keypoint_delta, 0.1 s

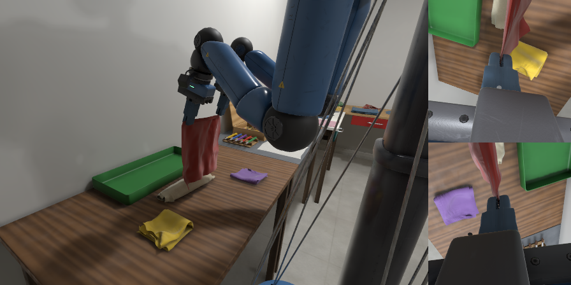R 31 155 827, -25 96 16, -81 -29 51, 2. L -71 156 668, -25 96 16, 80 29 -52, 3. Base. Camera 456, 1 32 95, 100 -4 0

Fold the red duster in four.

R498503501502500499502501500 L499503499497499503504502498 B500500500
